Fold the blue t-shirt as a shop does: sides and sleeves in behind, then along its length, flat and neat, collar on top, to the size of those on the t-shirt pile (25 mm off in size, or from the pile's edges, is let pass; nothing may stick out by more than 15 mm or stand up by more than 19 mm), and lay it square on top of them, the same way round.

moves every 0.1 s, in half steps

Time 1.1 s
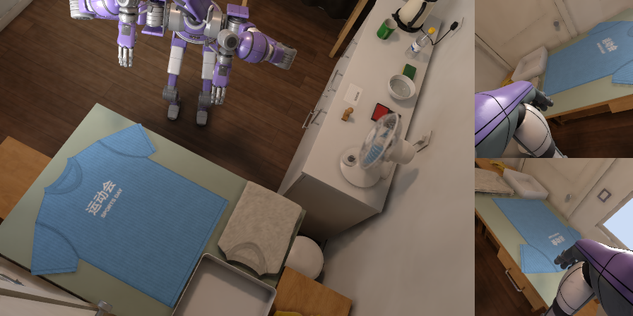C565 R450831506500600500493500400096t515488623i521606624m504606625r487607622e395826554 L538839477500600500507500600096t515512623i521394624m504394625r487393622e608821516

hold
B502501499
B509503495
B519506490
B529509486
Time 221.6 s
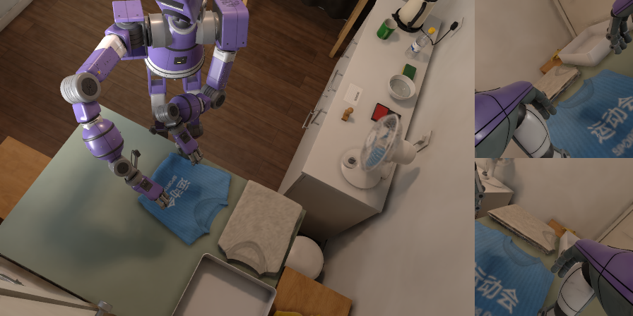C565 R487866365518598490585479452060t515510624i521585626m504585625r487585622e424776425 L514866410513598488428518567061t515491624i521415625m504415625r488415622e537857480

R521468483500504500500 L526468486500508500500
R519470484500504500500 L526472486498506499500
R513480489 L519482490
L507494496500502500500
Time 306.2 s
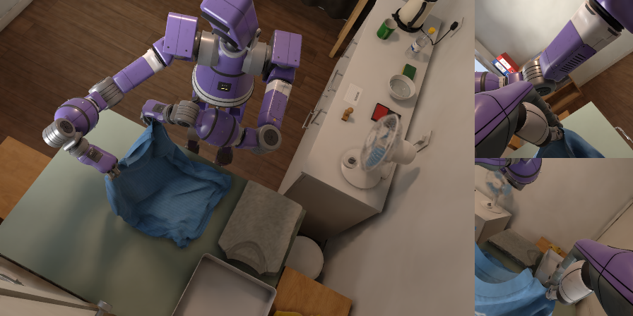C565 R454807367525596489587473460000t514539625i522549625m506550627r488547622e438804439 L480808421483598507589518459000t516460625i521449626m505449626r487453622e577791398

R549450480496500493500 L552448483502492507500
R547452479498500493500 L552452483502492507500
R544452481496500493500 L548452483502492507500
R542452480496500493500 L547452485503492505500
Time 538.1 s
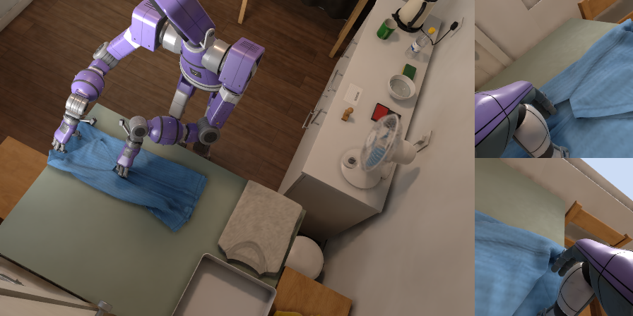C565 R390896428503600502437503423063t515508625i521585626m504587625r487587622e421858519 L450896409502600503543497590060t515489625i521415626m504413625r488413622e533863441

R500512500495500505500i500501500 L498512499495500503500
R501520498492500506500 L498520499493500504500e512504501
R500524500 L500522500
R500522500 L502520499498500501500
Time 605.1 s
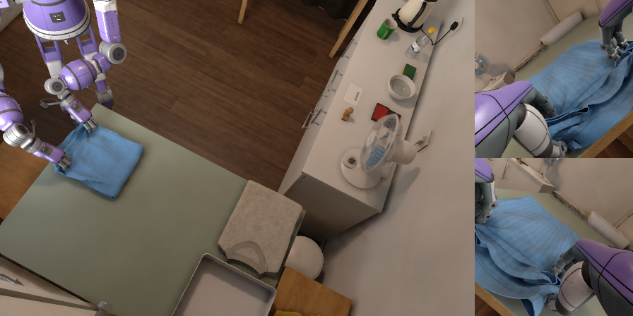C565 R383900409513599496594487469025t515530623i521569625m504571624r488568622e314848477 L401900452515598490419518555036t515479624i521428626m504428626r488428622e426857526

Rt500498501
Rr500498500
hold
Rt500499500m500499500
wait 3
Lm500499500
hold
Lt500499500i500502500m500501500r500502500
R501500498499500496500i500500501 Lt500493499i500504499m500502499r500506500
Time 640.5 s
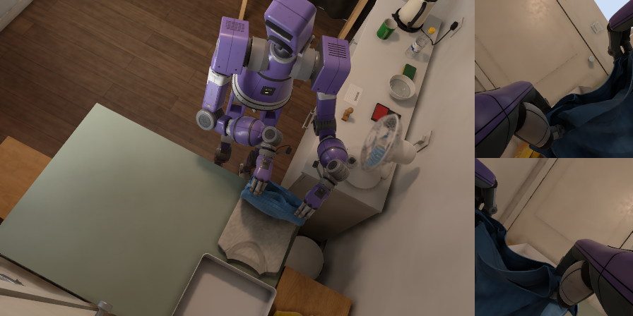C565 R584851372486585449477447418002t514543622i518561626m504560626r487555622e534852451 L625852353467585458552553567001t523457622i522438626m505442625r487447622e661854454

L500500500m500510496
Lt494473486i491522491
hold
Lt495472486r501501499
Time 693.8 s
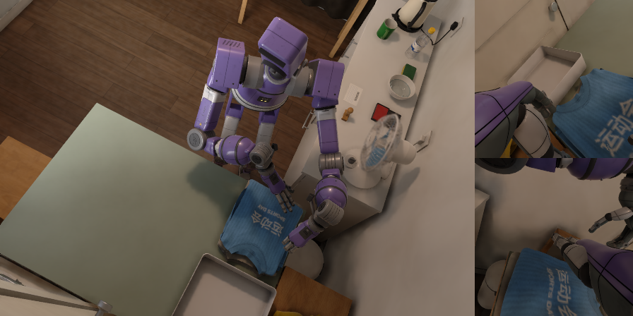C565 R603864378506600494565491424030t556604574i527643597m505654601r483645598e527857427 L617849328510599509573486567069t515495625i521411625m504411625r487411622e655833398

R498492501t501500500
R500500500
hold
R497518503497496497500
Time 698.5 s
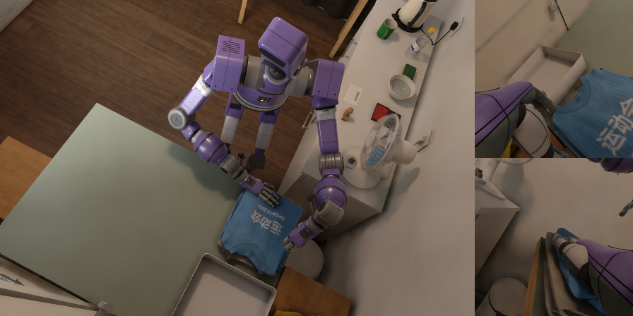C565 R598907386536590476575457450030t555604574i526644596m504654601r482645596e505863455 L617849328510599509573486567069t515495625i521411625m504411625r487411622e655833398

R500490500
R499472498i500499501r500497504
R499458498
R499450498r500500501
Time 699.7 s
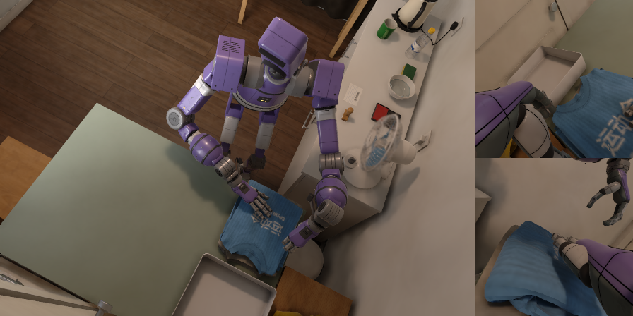C565 R587896372531591472566458438029t555604574i526644596m505653602r483640604e504862453 L617849328510599509573486567069t515495625i521411625m504411625r487411622e655833398

R497534495
R500536500
R501530502
R501522502
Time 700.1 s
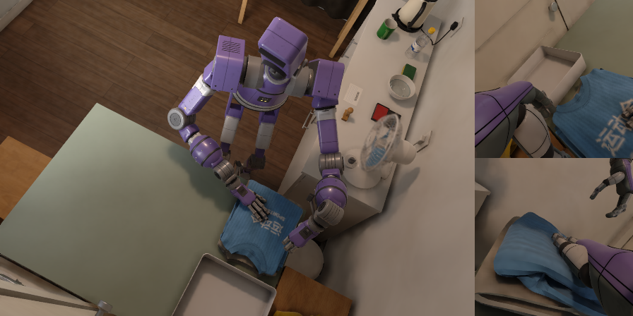C565 R587903371531591471566458437029t555604574i526644596m505653602r483642602e505863454 L617849328510599509573486567069t515495625i521411625m504411625r487411622e655833398

R500516500
R500514500
R500512500r500500499
Rr499503495
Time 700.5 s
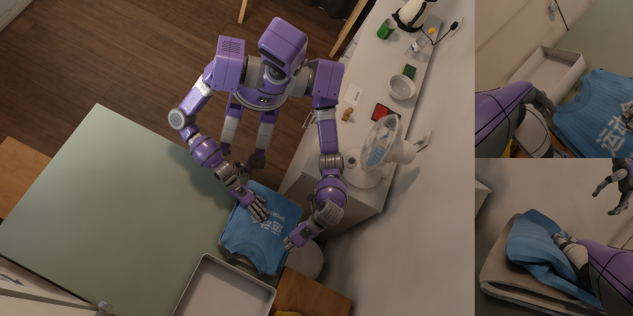C565 R587906371531590471565457438029t555604574i526644596m505653602r483642601e506863454 L617849328510599509573486567069t515495625i521411625m504411625r487411622e655833398

Rr500500498
Rr499504493
Rt500500501r499501496
hold
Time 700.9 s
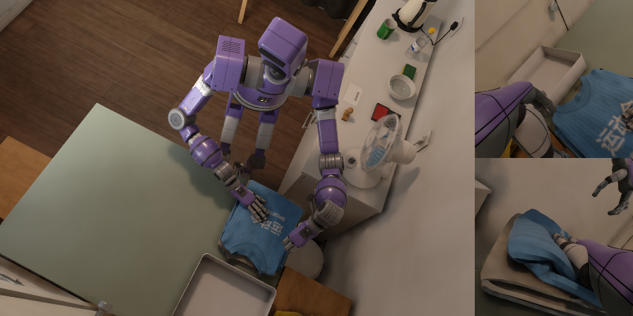C565 R587906371531590471565457438030t555604574i526644596m505653602r482645598e506863454 L617849328510599509573486567069t515495625i521411625m504411625r487411622e655833398

Rr499503493
hold
Rt501499500i500499501r500501498
Rm499500501r501498504
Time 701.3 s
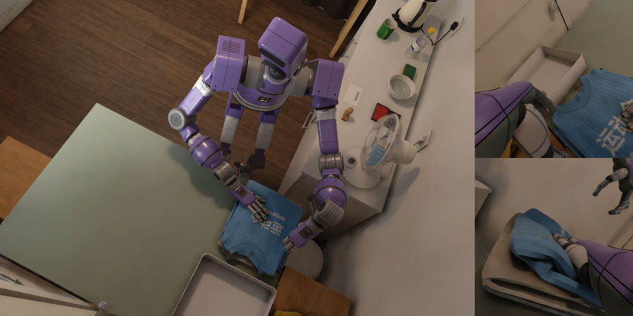C565 R587906372531591471566458438030t555604575i526644596m505654601r482647592e506863454 L617849328510599509573486567069t515495625i521411625m504411625r487411622e655833398

Rt501500500
Rm499499501r501498505
Ri501499501
Rr500499501
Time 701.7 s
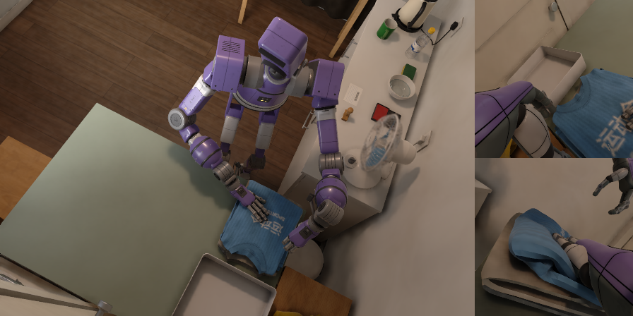C565 R587906371531591471566458437030t556604574i527644597m504654602r483645597e506863454 L617849328510599509573486567069t515495625i521411625m504411625r487411622e655833398

hold
Rt499500500
Rm500499501
Rr500500501
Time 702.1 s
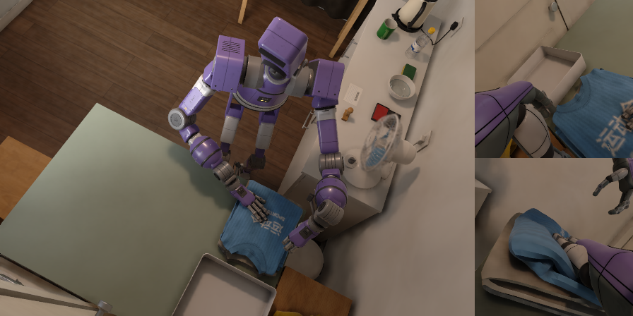C565 R587906371531591471566458437029t555604574i527643597m504654602r483645597e506863454 L617849328510599509573486567069t515495625i521411625m504411625r487411622e655833398

hold
hold
Ri500500501
hold
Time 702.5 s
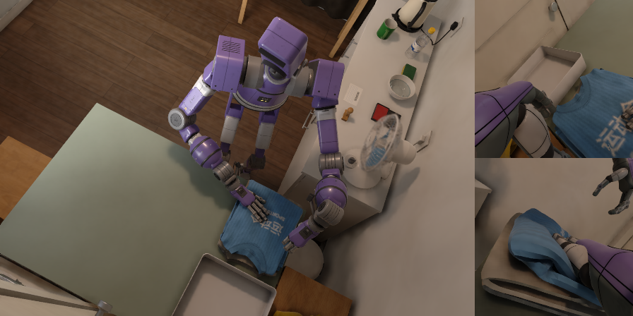C565 R587906371531591471565458437029t555604574i527644597m504653602r482645597e506863454 L617849328510599509573486567069t515495625i521411625m504411625r487411622e655833398

hold
Ri499499501
hold
Ri499499500
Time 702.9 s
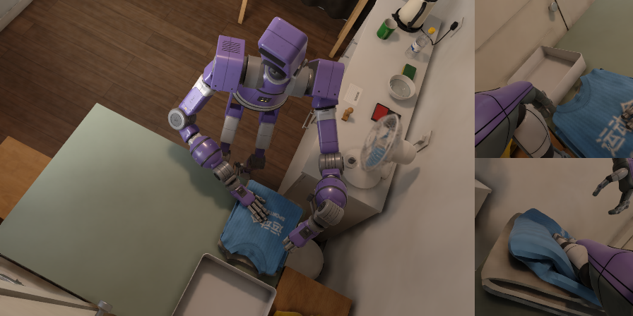C565 R587906371531591471565458437029t555604574i527643597m504653602r482645597e506863454 L617849328510599509573486567069t515495625i521411625m504411625r487411622e655833398

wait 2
Rm501499501r499499501
hold
Rt499500500i501500500
Rt498500500
hold
R500494500t498501500
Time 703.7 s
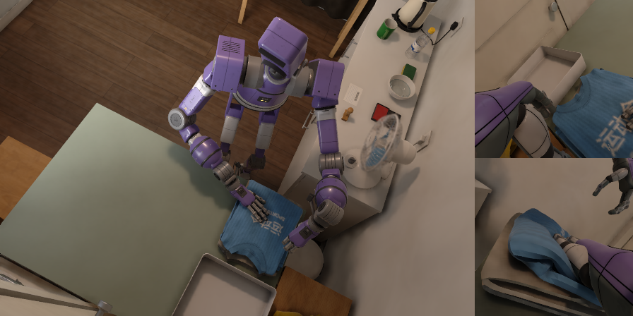C565 R587906371531591471566458437029t553604574i527643596m505653602r482645598e506863454 L617849328510599509573486567069t515495625i521411625m504411625r487411622e655833398

R500482500t496501500
R500472500
R500468500t501500500r501500500
R500468500m499501499
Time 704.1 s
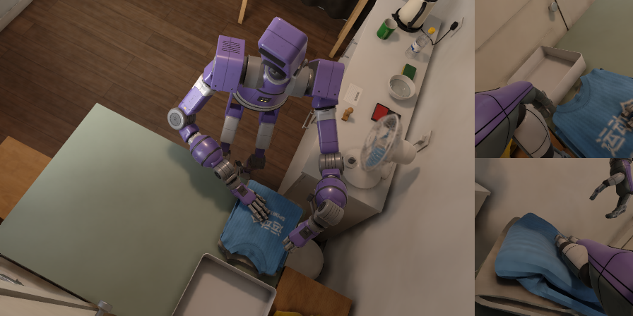C565 R587901372531591471566458437028t550605574i527643596m505653603r482644598e505863454 L617849328510599509573486567069t515495625i521411625m504411625r487411622e655833398

R500466500
R501474498t503499500
hold
R500498500
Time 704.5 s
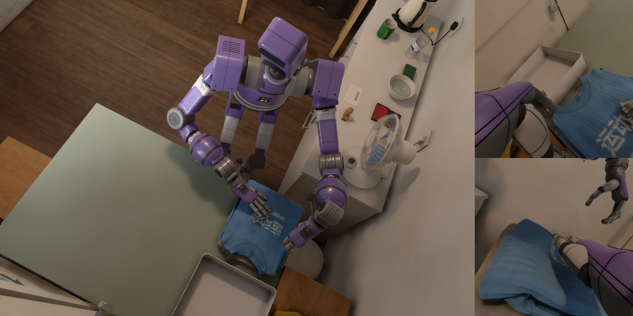C565 R587896371531591471566458437029t554604574i527643597m504653602r483644598e504862453 L617849328510599509573486567069t515495625i521411625m504411625r487411622e655833398

Rt501500500
hold
R514500493
R538500481500502500500
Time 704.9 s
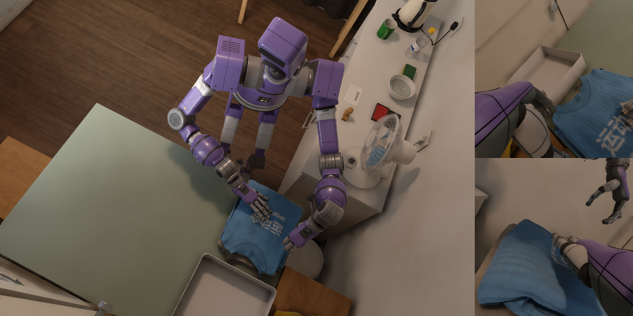C565 R588896371531591471566458437029t555604574i527643597m504653602r483644598e505862453 L617849328510599509573486567069t515495625i521411625m504411625r487411622e655833398

R558498469500504500500
R562496467501506502500
R562496469501506502500
R562498469500506500500
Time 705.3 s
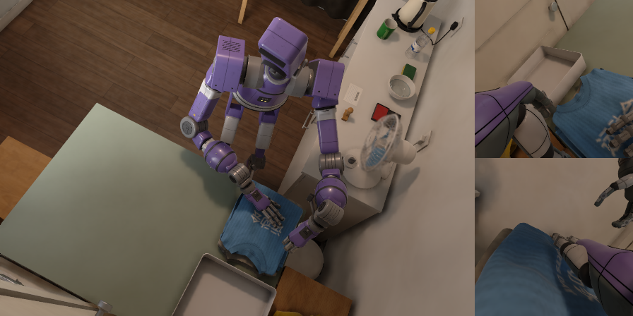C565 R602896364529591471563459434029t555604574i527643597m504653602r483644598e519867447 L617849328511599509573486567069t515495625i521411625m504411625r487411622e655833398

R560498468500504500500
R560496468500504500500
R550504476500504500500
R524520488
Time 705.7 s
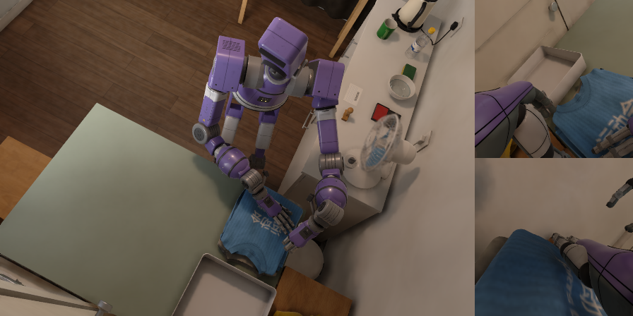C565 R613896358528591471562459432029t555604574i527643597m504653602r483644598e532868442 L617849328510599509573486567069t515495625i521411625m504411625r487411622e655833398

R505530497
R498534501
R499530502
R500524500
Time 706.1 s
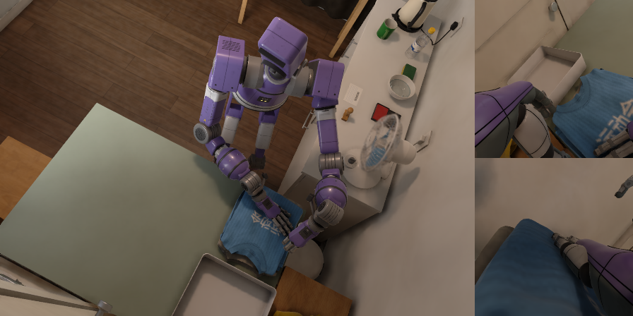C565 R613903358528591470561459433029t555604574i527643597m504653602r483644598e533868443 L617849328510599509573486567069t515495625i521411625m504411625r487411622e655833398

R501516498
R498516499
R500512500
hold
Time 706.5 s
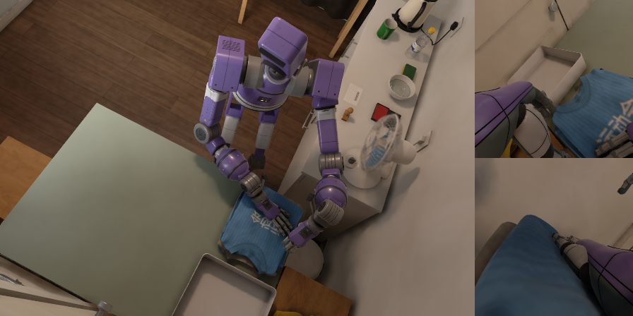C565 R613905358529591470561459433029t555604574i527643596m504654601r483645598e534868443 L617849328510599509573486567069t515495625i521411625m504411625r487411622e655833398

hold
Rt500499501m501499501
Ri499500501
hold
Rm500499501
Rt501499502
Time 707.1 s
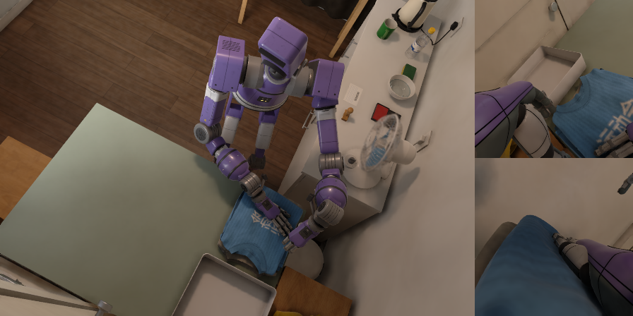C565 R613905358529591470561458433029t555604574i526644597m505653602r483645598e534868443 L617849328510599509573486567069t515495625i521411625m504411625r487411622e655833398

hold
hold
hold
R498486501t501499501i501499501
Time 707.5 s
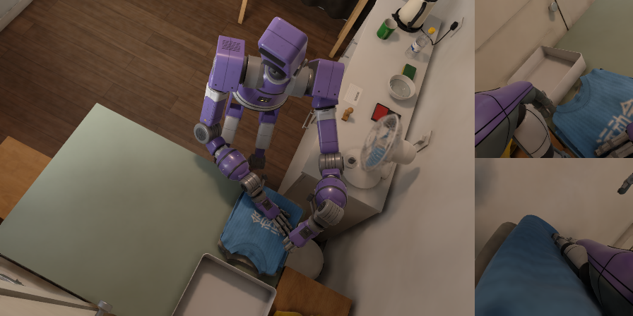C565 R613905358529591470561458433030t556604574i526644597m504653602r483645598e534868443 L617849328510599509573486567069t515495625i521411625m504411625r487411622e655833398

R498468501m500500501
R498456499i501499500
R501454502499498502500t499500500i500500499
R513468522499492502500t499501499i500501499
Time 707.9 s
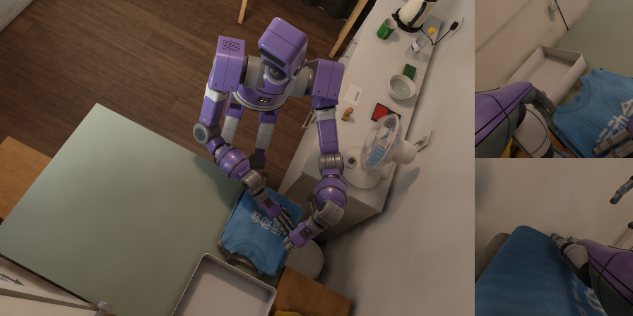C565 R613897358528591470562459433030t557603575i527642598m504653602r483645598e533868442 L617849328510599509573486567069t515495625i521411625m504411625r487411622e655833398

R523488545500486500500m500500499
R531498558500482500500m500501499
R530498559500480500500m500500499
R531500562502480501500
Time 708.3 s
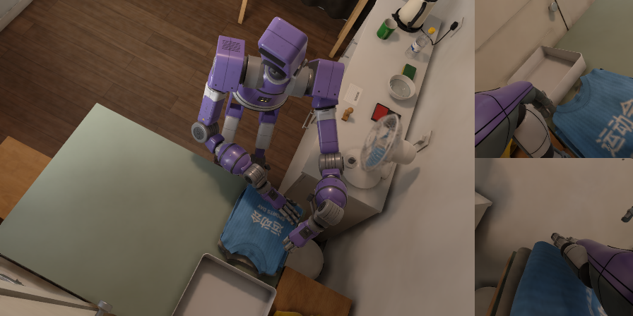C565 R617895367530591473568459439030t556604574i527644597m504654601r483645598e531868444 L617849328510599509573486567069t515495625i521411625m504411625r487411622e655833398

R529502557500482500500
R518514534501488498500
R505528512
R500538500
